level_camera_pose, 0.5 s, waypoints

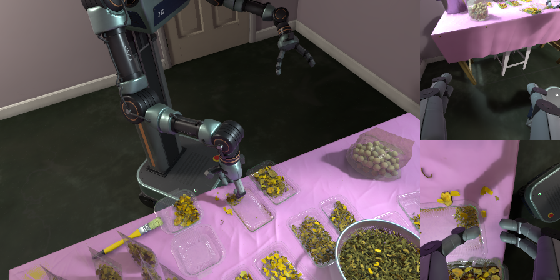R -14 864 631, 0 100 0, -47 0 88, 30, tips 0 -24 129, 12 23 130, -12 23 131. L 288 820 1219, 18 60 -78, -98 13 -13, 126, tips 0 75 145, 12 -74 147, -12 -74 147. Camera 1613, -7 71 70, 100 10 0
R497716408500600500453500588030t500500500i500500500m500500500 L572705555518560422402513487126t500500500i500500500m500500500

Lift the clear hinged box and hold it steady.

R494716411500600500453500588030
